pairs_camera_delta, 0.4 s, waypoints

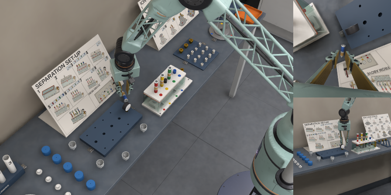R -112 -34 1865, -6 49 87, -95 25 -21, 28. Camera 1492, 1 -62 -78

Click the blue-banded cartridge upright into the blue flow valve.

position x=-1 y=+5 z=+8 rotation rx=+0.0 ry=+0.0 rz=-0.1 grip=-2
